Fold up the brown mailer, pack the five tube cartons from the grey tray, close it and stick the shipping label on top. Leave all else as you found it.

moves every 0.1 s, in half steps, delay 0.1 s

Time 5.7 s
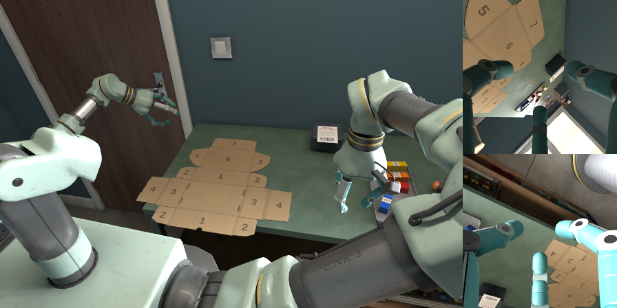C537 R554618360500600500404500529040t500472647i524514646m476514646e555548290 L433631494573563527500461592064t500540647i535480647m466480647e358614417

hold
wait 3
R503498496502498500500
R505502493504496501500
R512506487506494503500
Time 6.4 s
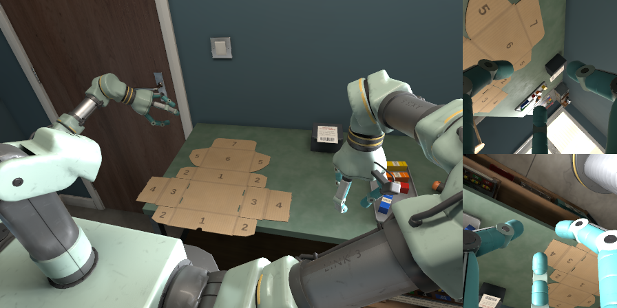C537 R554618360500600500404500528040t500472647i524514646m476514646e556549289 L433631493573563527500461592064t500540647i535480647m466480647e358614417

R516512484508490503500
R521518483509486505500
R523524481511482506500
R523532481515478506500
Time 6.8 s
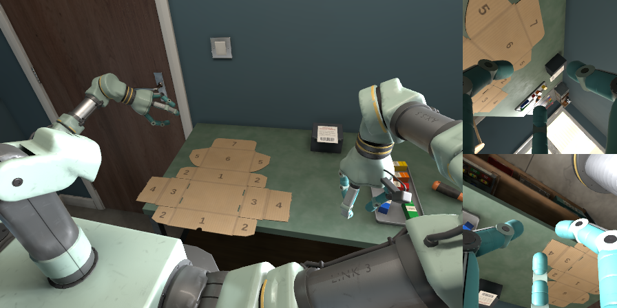C537 R557621358497600505402496521040t500472647i524514646m476514646e560555283 L433631493573563527500461592064t500540647i535480647m466480647e358614417

R521540483517474506500
R516548486519468507500
R509556491523462507500
R498564502525456507500
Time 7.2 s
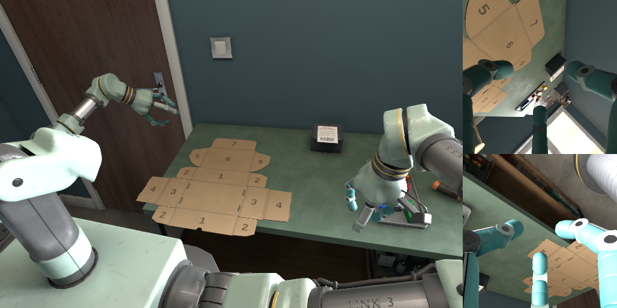C537 R561629355490598516401490503040t500472647i524514646m476514646e566568274 L433631493573563527500461592064t500540647i535480647m466480647e358614417

R486568512529450508500e541610481
R472570527531446506500e541620495
R456570541536440503500e539630511
R438566554538434499500e535628527
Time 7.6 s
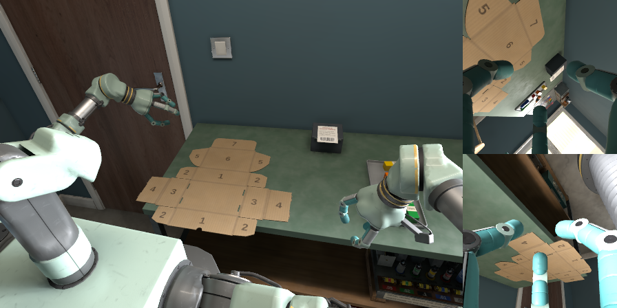C537 R558642359478593529406488469040t500472647i524514646m476514646e573589272 L433631493573563527500461592064t500540647i535480647m466480647e358614417

R419558566543428498500e534630549
R401546577545424494500e529630570
R382534585550418489500e520624593
R369520589554416485500e512606609
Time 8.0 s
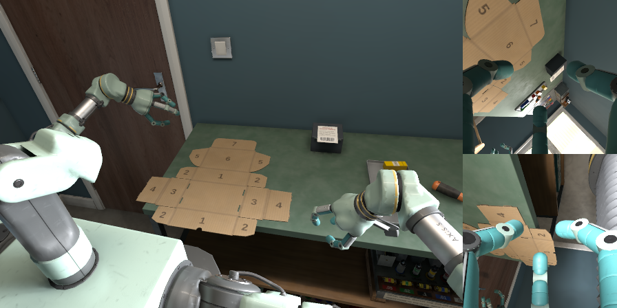C537 R545652370466586539426501433040t500472647i524514646m476514646e577607278 L433631493573563527500461592064t500540647i535480647m466480647e358614417

R357506586557414479500e504584620
R354492579558414473500e497564631
R354480569559414470500e490540636
R357474559559416466500e481522639
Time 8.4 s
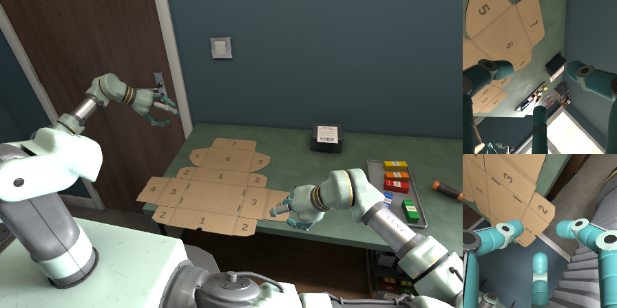C537 R520654387452576544473536410040t500472647i524514646m476514646e579623299 L433631493573563527500461592064t500540647i535480647m466480647e358614417

R363470546559420464500e476502632
R370470535558424459500e471484629
R380468524556426459500e468470619
R389470517554428459500e463460612
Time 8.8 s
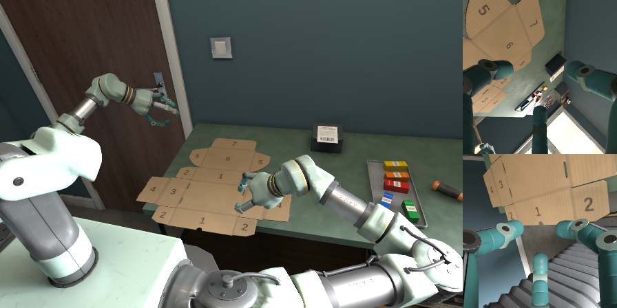C537 R491649398446571545536568436040t500472647i524514646m476514646e574623329 L433631493573563527500461592064t500540647i535480647m466480647e358614417

R398472509552432459500e462454600
R407476502550438458500e462446590
R418478495546442460500e457442581
R430482493541448463500e459442567
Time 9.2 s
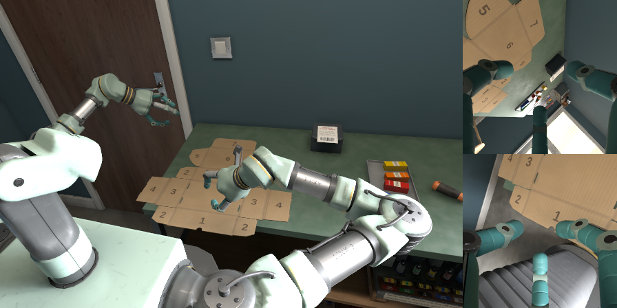C537 R473644400446571545573566483040t500472647i524514646m476514646e566613347 L433631493573563527500461592064t500540647i535480647m466480647e358614417

R441488490537452467500e465446554
R451490491532458470500e464446546
R459492490528464473500e467452538
R467494490523470477500e472462531
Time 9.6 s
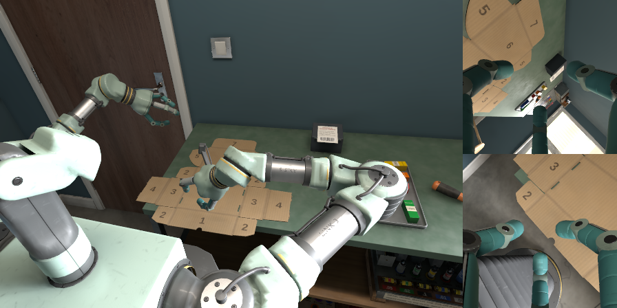C537 R462643399448572545585548520040t500472647i524514646m476514646e559602356 L433631493573563527500461592064t500540647i535480647m466480647e358614417

R475496491519476482500e479470521
R483496492514482488500e484480514
R491496495509490491500e491486509
Re495500505
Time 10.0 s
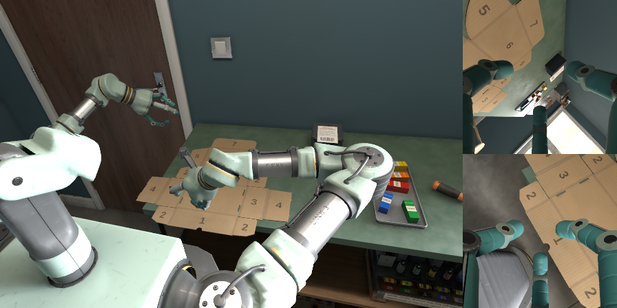C537 R457642398449573546586535538040t500472647i524514646m476514646e556597359 L433631493573563527500461592064t500540647i535480647m466480647e358614417

hold
hold
hold
hold
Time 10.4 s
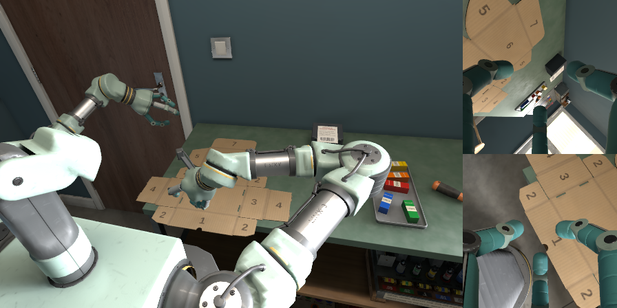C537 R457642398450573546586534539040t500472647i524514646m476514646e556598360 L433631493573563527500461592064t500540647i535480647m466480647e358614417

hold
R502498498
hold
hold
R501498496
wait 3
R500504498 L500502498
R500516498e502518498 L500514498e512522504
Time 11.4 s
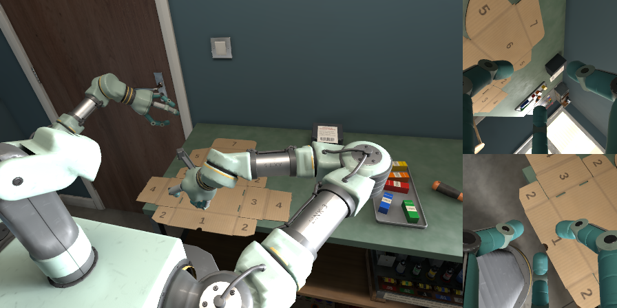C537 R457642398450573547586534539040t500472647i524514646m476514646e556598359 L433631493573563527500461592064t500540647i535480647m466480647e358614417

R500532498e502534498 L501530496e512540504
R500546498e502550498 L501548496e510554503
R500554498e502560500 L501554496e508556501
R501552496e502556500 L501552496e506550501
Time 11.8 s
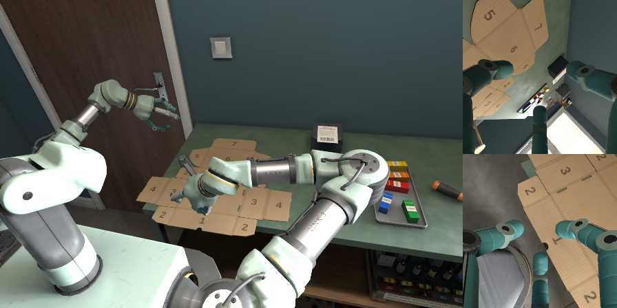C537 R457651398450573546586534539040t500472647i524514646m476514646e556606359 L433639493573563527500461592064t500540647i535480647m466480647e358622417

R501544496e502548500 L501544496e506544503
R501540496e500546498 L501540496e508542503
R498546498e500550500 L501544496e510548503
R500548498e500552500 L500546498e510550503
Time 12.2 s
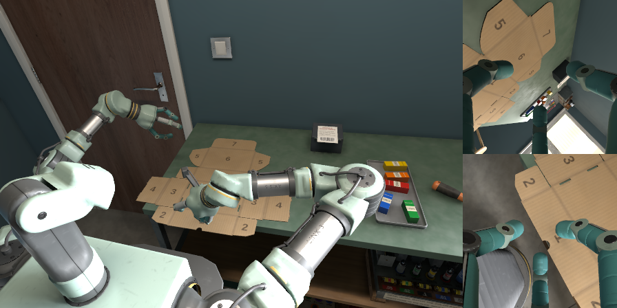C537 R457659397450573547586534539040t500472647i524514646m476514646e556615360 L433648493573563527500461592064t500540647i535480647m466480647e358631417

R500546498e500550500 L500544498e510548503
R500542498e502548498 L501540496e508544503
R501544496e502550498 L501542496e508546503
R499546496e500552498 L501546496e508550503
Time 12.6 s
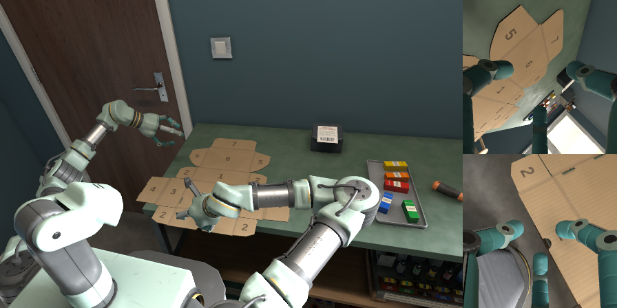C537 R457668398450573546586534539040t500472647i524514646m476514646e556623360 L433657493573563527500461592064t500540647i535480647m466480647e358640417

R500544498e500552498 L500546498e508550503
R500538498e500546498 L503538496e510544503
R500524498 L501522496e508528503
Le506514501
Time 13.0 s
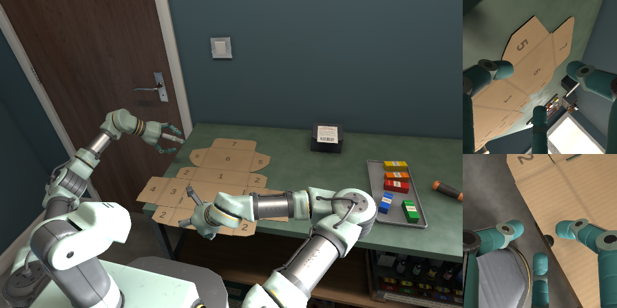C537 R457676398450573546586534539040t500472647i524514646m476514646e556630359 L433665493573563527500461592064t500540647i535480647m466480647e358647417

hold
hold
L500500498
hold
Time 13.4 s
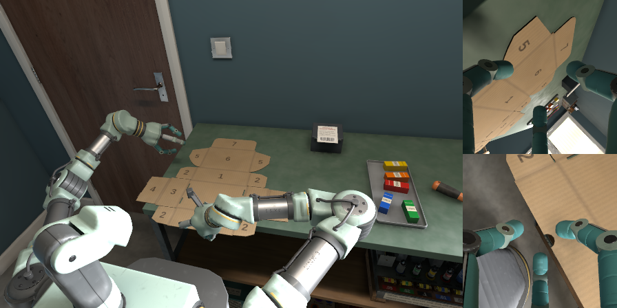C537 R457676397450573547586534539040t500472647i524514646m476514646e556631359 L432665493573563527499461592064t500540647i535480647m466480647e358648417

hold
R501532508 L506520501
R504560519 L511542506
R509558536 L515560508
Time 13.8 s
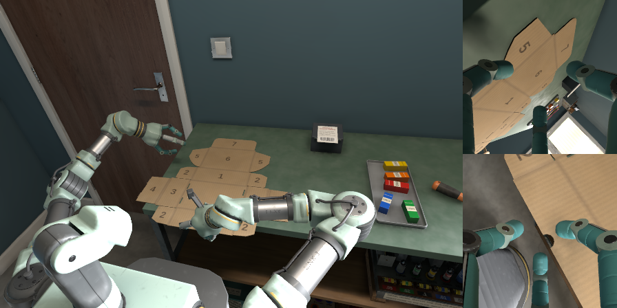C537 R457679398450573547586534539040t500472647i524514646m476514646e556633360 L433667494573563527500461592064t500540647i535480647m466480647e358648418

R512522544 L515558510
R511472536500500500500 L510536503
R506434517 L504514499
R501410506
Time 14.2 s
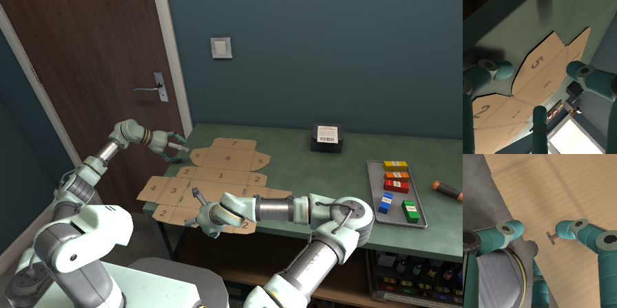C537 R459680406450573546586534539040t500472647i524514646m476514646e556635360 L436676496573563527500461592064t500540647i535480647m466480647e361654418

R501404504
R501406506e495436489
R501412504m500499501
R500438502
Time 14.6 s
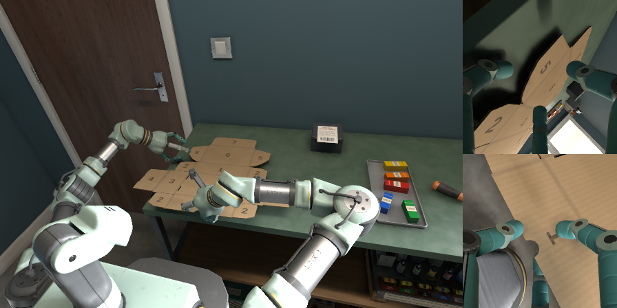C537 R460663407450573546586534539040t500472647i524514646m476515647e555623358 L435677495573563527500461592064t500540647i535480647m466480647e361654418

hold
R500492498
Rm501499499
hold
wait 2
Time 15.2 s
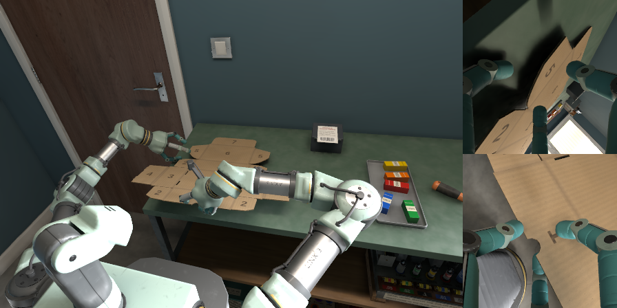C537 R460660407450573546586534539040t500472647i524514646m476514647e555621357 L435677495573563527500461592064t500540647i535480647m466480647e361654418

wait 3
L528498504
L555498511
L577498514
R502502498 L579498515
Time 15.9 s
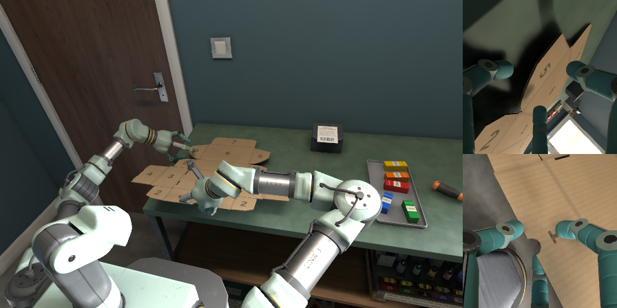C537 R460660407450573546586534539040t500472647i524514646m476514647e555621357 L441677497573563527500461592064t500540647i535480647m466480647e365654419

R500530498 L578498508
R498562498 L572498504
R498584498m501500499 L549498498
R499588496
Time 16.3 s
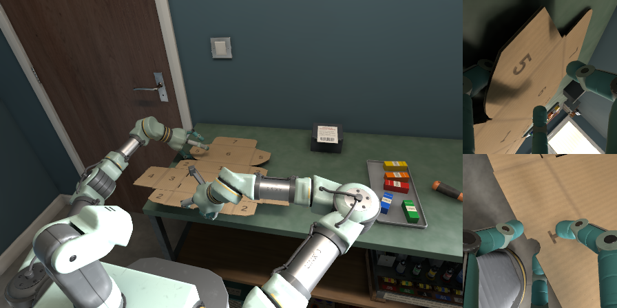C537 R460667407450573546586534539040t500472647i524514646m476514647e555624358 L455677499573563527500461592064t500540647i535480647m466480647e379651421

R499586494
R496580485
R491552462
R488514442502498498500t500504500i498498501m502499501
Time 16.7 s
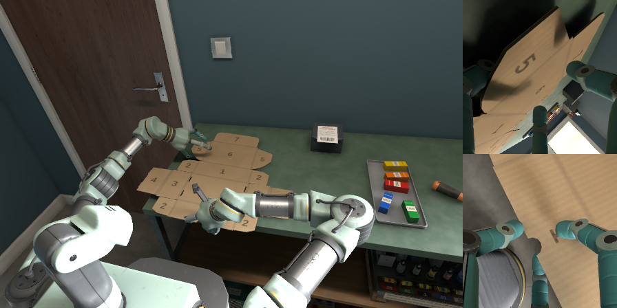C537 R459683406450573546586534539040t500472647i524514646m476514646e556636360 L457677499573563527500461592064t500540647i535480647m466480647e381651421

R498476453511492493500t500504499i497498499m503498499
R515456480518484484500t500511496i487492495m512493495e511452481
R527450506525478479500t500502499i497498499m502499499e516442472
R532456516525476477500t500507498i492495497m508496497 Li499500500
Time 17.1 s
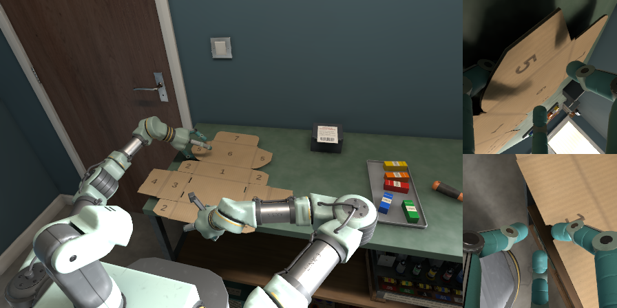C537 R461678400452572549584523549022t500480644i516509644m484509643e558631357 L456677499573563527500461592064t500540647i535480647m466480647e381651421

R533468525527476477500t500495502i505503503m495503503
R534482531527478479500t500501500i498499500m502499500
R535496539527478479500t500496502i506503503m495503503
R536504545527476477500
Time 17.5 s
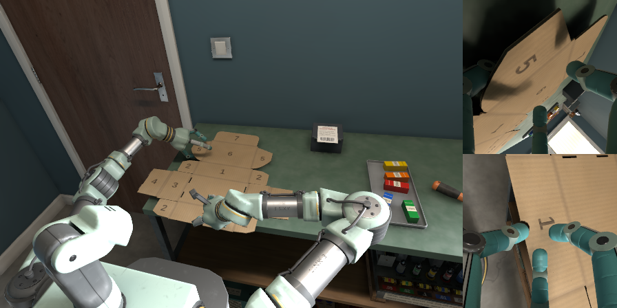C537 R467674406454570554578502563025t500478645i517510645m483510645e561627352 L457677499573563527500461592064t500540647i535480647m466480647e381651421

R538510549527476477500
R536510547527476477500
R536510547527478479500
R536510547527478477500
